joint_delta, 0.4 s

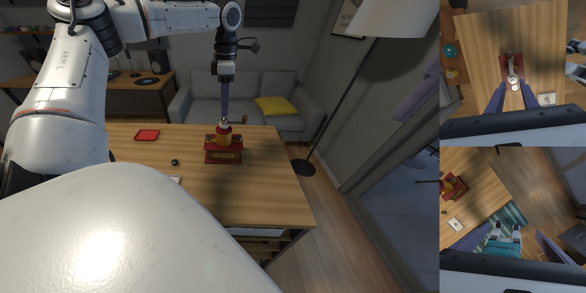R joints 153 10 -116 76 -28 99 -125, 370 -40 435, 0 0 -100, 0 -100 0, 128. L joints -42 126 45 81 116 -91 -27, 482 415 245, 0 0 -100, -69 -72 0, 38. Torso joints 392. Base. Head 47 42. Camera 127 61 508, 51 54 -67, 73 -68 0

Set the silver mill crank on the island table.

R500501500501500500500500 L472483483535481553513500 B500500500
